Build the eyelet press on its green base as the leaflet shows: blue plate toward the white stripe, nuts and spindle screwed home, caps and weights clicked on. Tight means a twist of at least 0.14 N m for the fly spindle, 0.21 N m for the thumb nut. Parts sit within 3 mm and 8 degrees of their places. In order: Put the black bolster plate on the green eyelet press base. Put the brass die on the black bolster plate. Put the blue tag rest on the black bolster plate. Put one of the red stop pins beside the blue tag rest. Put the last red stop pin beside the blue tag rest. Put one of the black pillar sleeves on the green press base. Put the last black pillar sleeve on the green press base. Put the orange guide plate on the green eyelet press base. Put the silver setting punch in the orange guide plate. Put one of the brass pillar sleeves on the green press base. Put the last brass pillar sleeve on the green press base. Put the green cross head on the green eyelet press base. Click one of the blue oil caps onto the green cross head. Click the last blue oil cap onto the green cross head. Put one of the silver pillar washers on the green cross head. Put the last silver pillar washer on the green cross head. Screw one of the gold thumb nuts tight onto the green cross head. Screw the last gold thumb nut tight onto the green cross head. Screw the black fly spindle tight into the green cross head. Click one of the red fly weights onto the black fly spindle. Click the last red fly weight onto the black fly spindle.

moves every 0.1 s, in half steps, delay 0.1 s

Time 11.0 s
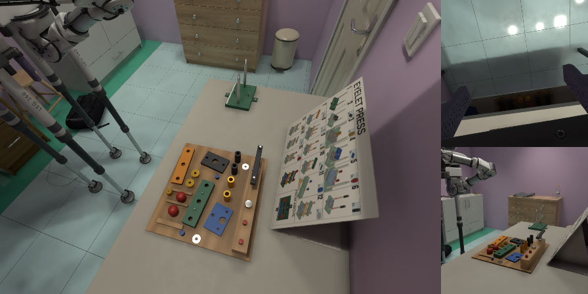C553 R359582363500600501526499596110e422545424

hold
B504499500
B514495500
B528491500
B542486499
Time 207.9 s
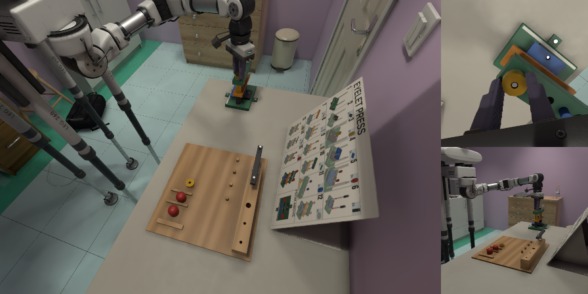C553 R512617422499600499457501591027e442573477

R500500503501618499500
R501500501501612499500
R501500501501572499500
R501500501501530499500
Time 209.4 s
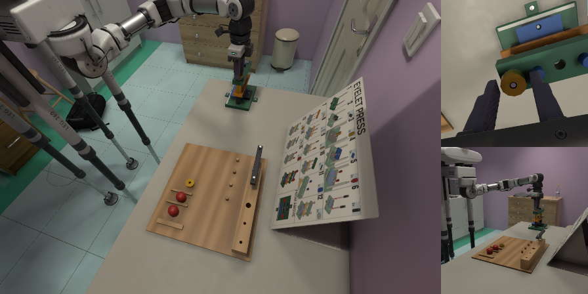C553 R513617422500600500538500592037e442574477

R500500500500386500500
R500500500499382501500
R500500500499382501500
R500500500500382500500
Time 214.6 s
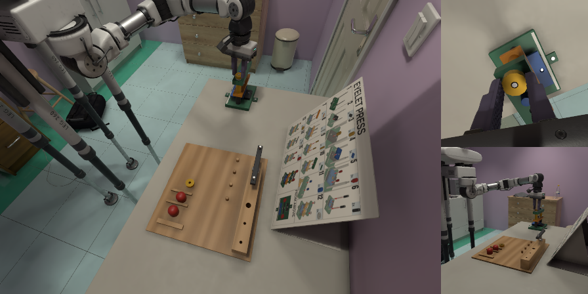C553 R512617422499600499424500564027e442573477

R500500503501618499500e496488502
R500500503501618499500
R500500503501620499500
R501500501501612499500
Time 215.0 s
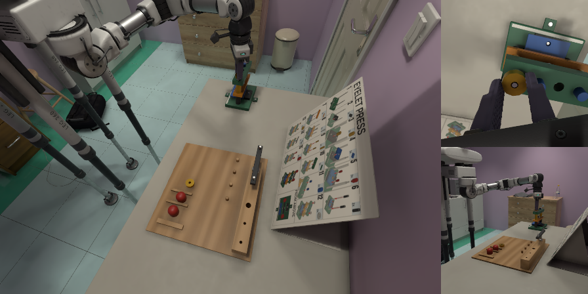C553 R512617422500600499498501600027e442572477

R501500501501572499500
hold
hold
R501500501500500500500
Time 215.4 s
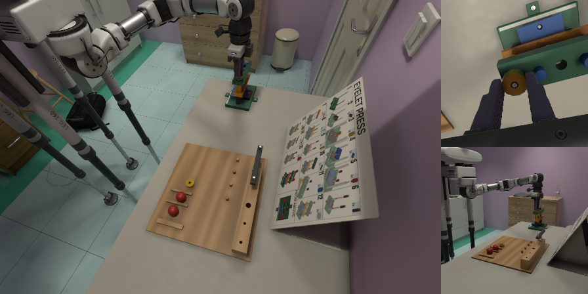C553 R512617422500600499539501592027e442574477

hold
hold
R501500501500500500510
hold
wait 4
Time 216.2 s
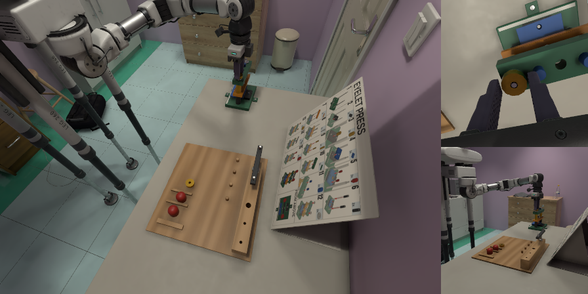C553 R513617422500600499540501592037e442574477

R499500499500490500500
R500500500500452500500
R500500500500410500500
R500500500500386500500
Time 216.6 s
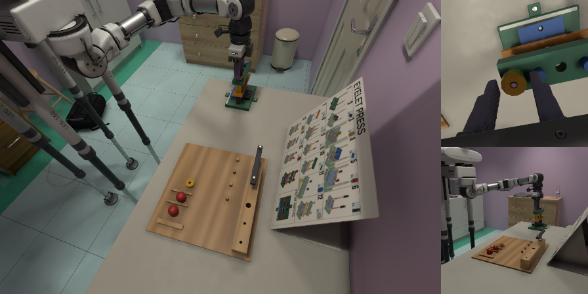C553 R513617422500600499528501596037e442573477

R500500500500382500500
R500500500500382500500
R500500500499382501500
R500500500499380501500
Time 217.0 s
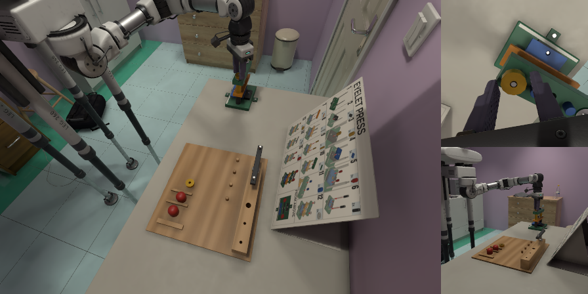C553 R513617422500600500449500586037e441570477

R500498500500380500500
R500500500500380500500
R500500500500382500500
R500500500500382500500
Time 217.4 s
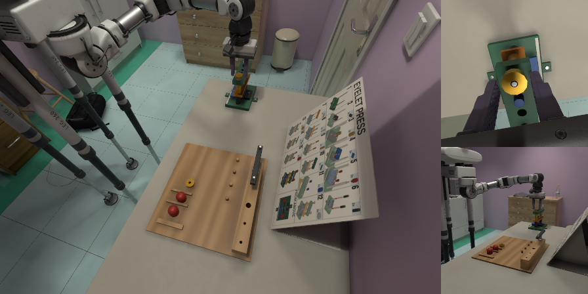C553 R513617422499600500402499518037e441567477

R500498500499382499500
R500500500499380499500
R500500500499380501500
R499500499499382501500
